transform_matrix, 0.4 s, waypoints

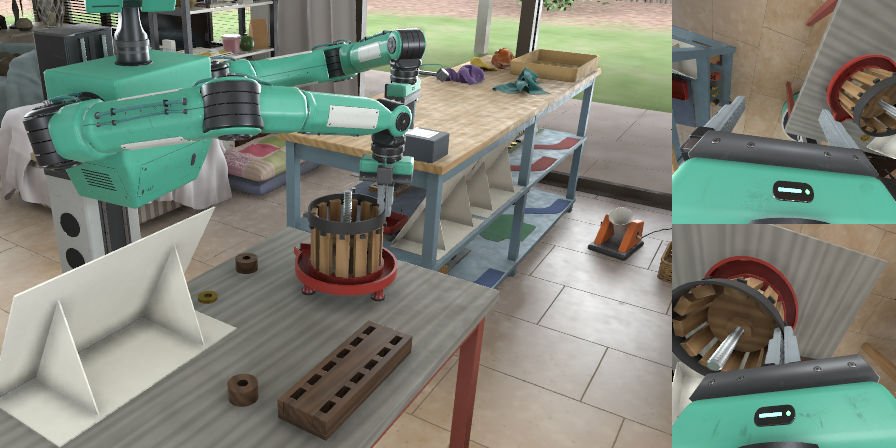R 626 115 197, 1 0 -100, 96 27 1, 3. L 559 378 304, 0 -1 -100, 0 -100 1, 110. Base. Camera 1111 -1149 768, -39 82 -41, 90 44 2
right matrix: -0.272 0.962 0.006 0.626 0.962 0.272 0.000 0.115 -0.001 0.006 -1.000 0.197; gripper: 0.003
left matrix: 1.000 0.000 0.002 0.559 0.000 -1.000 -0.010 0.378 0.002 0.010 -1.000 0.304; gripper: 0.110
base: 0.000 0.000 0.000

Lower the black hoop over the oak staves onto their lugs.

right matrix: -0.272 0.962 0.008 0.626 0.962 0.272 0.001 0.114 -0.001 0.008 -1.000 0.197; gripper: 0.050
left matrix: 1.000 0.000 0.003 0.559 0.000 -1.000 -0.010 0.377 0.003 0.010 -1.000 0.304
